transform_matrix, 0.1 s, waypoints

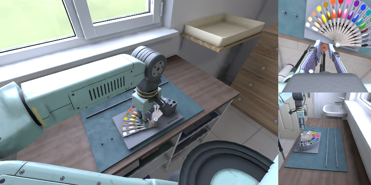R 495 -79 126, 0 1 -100, 19 -98 -1, 22. Base. Camera 273 91 546, 60 -38 -70, -57 -82 -3
matrix: 0.981 0.193 -0.001 0.495 0.193 -0.981 0.012 -0.079 0.001 -0.012 -1.000 0.126; gripper: 0.022
base: 0.000 0.000 0.000

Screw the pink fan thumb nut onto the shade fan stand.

matrix: 0.983 0.185 0.001 0.496 0.185 -0.983 0.003 -0.106 0.002 -0.003 -1.000 0.124; gripper: 0.000
